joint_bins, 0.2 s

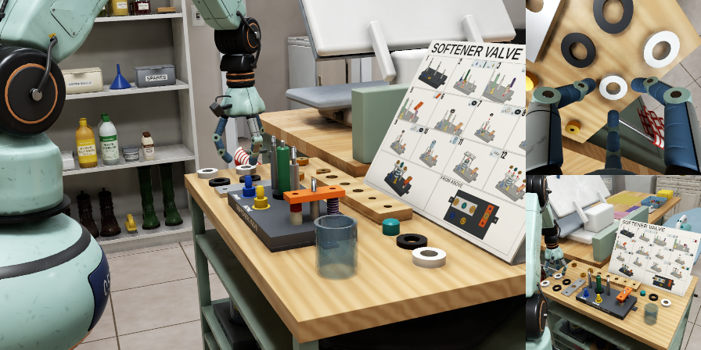R joints -45 34 98 -7 43 -57, 356 367 37, 0 0 -100, -29 96 0, 54, tips 0 -35 146, 31 18 146, -31 17 146. Torso joints 286. Base. Camera 174 -890 340, 16 95 -26, 98 -19 -5

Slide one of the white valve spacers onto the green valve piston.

129 132 128 127 123 128 97 128 128 128 128 128 128 128 128 128 128 128 128 128
